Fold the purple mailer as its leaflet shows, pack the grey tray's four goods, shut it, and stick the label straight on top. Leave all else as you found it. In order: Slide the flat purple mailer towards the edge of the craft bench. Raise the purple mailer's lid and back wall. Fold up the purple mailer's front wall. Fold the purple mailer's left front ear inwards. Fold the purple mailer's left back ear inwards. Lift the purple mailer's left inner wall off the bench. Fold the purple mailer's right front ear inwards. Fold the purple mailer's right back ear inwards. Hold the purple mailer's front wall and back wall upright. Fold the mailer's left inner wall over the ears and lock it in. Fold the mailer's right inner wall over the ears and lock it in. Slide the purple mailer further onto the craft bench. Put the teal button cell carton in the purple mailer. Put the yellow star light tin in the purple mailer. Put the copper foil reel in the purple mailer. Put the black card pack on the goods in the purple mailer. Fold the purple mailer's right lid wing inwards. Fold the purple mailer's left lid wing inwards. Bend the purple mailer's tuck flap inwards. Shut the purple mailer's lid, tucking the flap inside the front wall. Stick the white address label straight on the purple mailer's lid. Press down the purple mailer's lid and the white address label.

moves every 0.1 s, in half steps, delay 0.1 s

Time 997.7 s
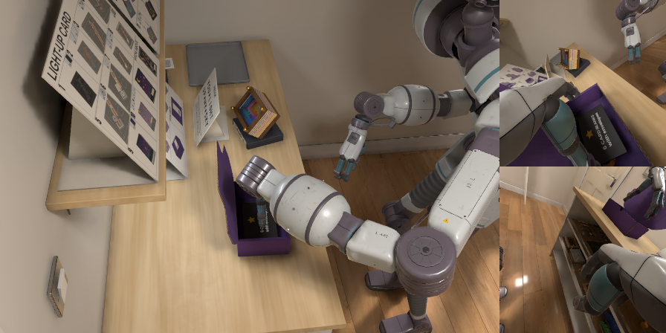C545 R593835575500600500440500420043t522526653i530590655m505590655e714789622 L510789500500600500507500400119t521526644i530357646m506356647e592723400

L497500525 B499514498
L495500524 B498513499
L495500521 B498513499
L496500522 B499512499
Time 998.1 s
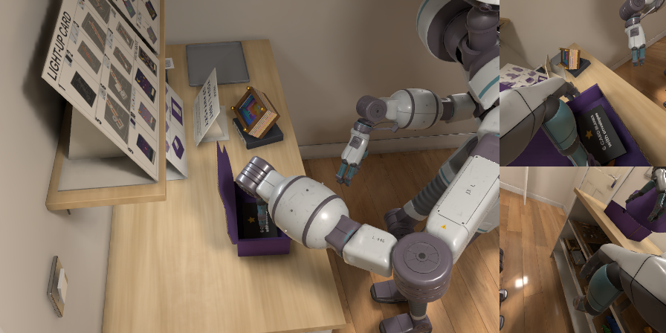C545 R594835570500600500440500420043t522526653i530590655m505590655e715789616 L510789501500600500507500400119t521526644i530357646m506356647e589724398

L496500522 B499512498
L495500521 B499512499
L496500519 B499511499
L497500518 B499511499
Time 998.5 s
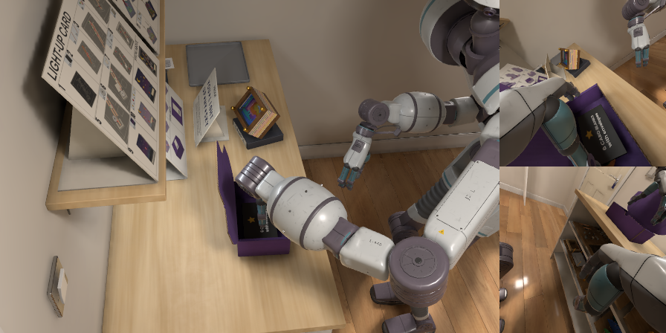C545 R595835565500600500440500420043t522526653i530590655m505590655e716789611 L510789501500600500507500400119t521526644i530357646m506356647e587725396

L497500518499498502500e488496506 B499511499
L496500519e488494506 B499510499
L497500518 B499509499
L497500518 B499509499
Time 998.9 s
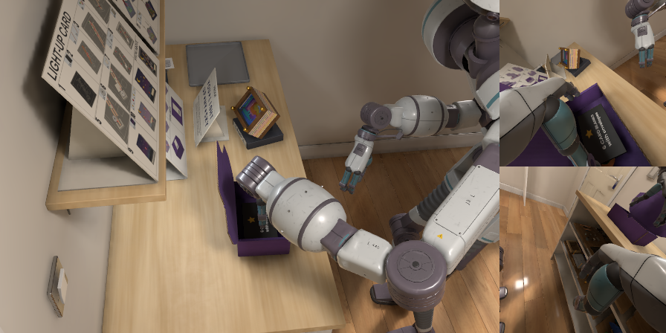C545 R596836561501600500440500420043t522526653i530590655m505590655e717789607 L510789500500600500507500400119t521526644i530357646m506356647e585725393

L498500516 B499509499
L498500513 B499509499
L498500513 B499509499
L498500513 B500508500
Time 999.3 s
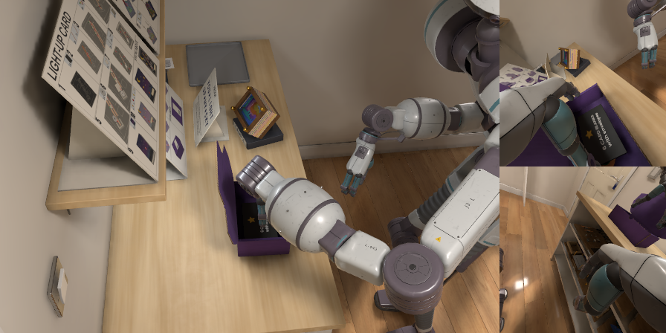C545 R597835557500600500439500421043t522526653i530590655m505590655e718789603 L510789501500600500507500400119t521526644i530357646m506356647e584725392

L498500513 B500507500
L496500512 B499506499
L496500512 B499506499
L499500512 B499506499
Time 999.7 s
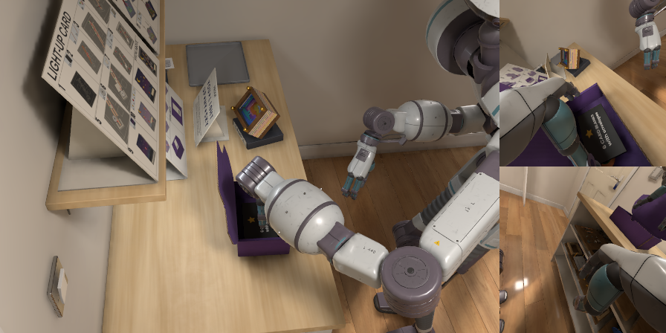C545 R597835554500600500439500421043t522526653i530590655m505590655e719789600 L510789500500600500507500400119t521526644i530357646m506356647e583725390

L500500510 B500506500
L499500509 B500505500
L497500508 B500505500
L497500508 B499504499
